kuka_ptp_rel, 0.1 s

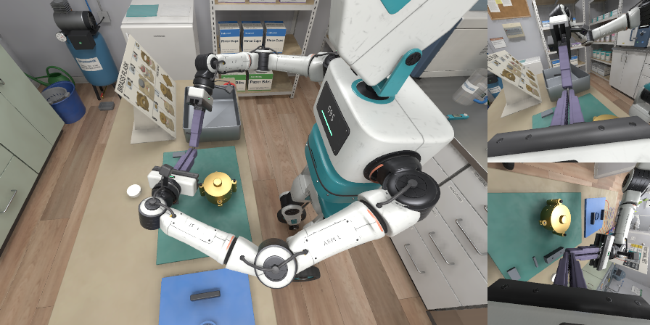R joints 68 42 -57 96 -81 65 -120, 536 -51 1061, 19 73 -65, 15 63 76, 5. L joints 66 21 -59 54 -48 79 -83, 543 -23 1043, -23 -93 -28, -97 24 0, 5. Torso joints 392. Base. Camera 419 445 1615, -6 -60 -80, -100 5 4

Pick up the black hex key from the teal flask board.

R: GRIP(0.0)
L: GRIP(23.8)
